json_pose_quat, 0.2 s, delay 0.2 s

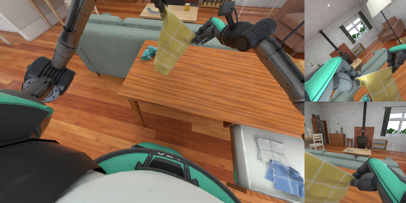R 610 -34 1013, 26 62 -74, 95 -5 30, 0, tips 14 41 126, 20 52 126, 4 49 126, -12 46 122, -28 49 109. L 562 103 1133, 46 -15 -87, -83 27 -49, 0, tips 13 -39 125, 21 -50 126, 4 -47 126, -12 -47 121, -27 -49 109. Base. Head 15 54. Camera 123 19 1276, 46 15 -87, 26 -97 -3
{"right": {"position": [0.610, -0.034, 1.013], "rotation": [0.127, -0.639, -0.678, -0.339], "gripper": 0.000, "thumb": [0.014, 0.041, 0.126], "index": [0.020, 0.052, 0.126], "middle": [0.004, 0.049, 0.126], "ring": [-0.012, 0.046, 0.122], "little": [-0.028, 0.049, 0.109]}, "left": {"position": [0.562, 0.103, 1.133], "rotation": [0.146, -0.569, 0.783, -0.205], "gripper": 0.000, "thumb": [0.013, -0.039, 0.125], "index": [0.021, -0.050, 0.126], "middle": [0.004, -0.047, 0.126], "ring": [-0.012, -0.047, 0.121], "little": [-0.027, -0.049, 0.109]}, "base": [0.000, 0.000, 0.000], "head": [0.263, 0.942]}

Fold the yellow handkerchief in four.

{"right": {"position": [0.585, -0.064, 1.025], "rotation": [0.051, -0.619, -0.728, -0.291], "thumb": [0.017, 0.065, 0.116], "index": [0.020, 0.037, 0.120], "middle": [0.005, 0.042, 0.122], "ring": [-0.012, 0.047, 0.122]}, "left": {"position": [0.548, 0.102, 1.114], "rotation": [0.136, -0.564, 0.790, -0.199], "thumb": [0.017, -0.060, 0.117], "index": [0.020, -0.038, 0.121], "middle": [0.005, -0.041, 0.123]}}
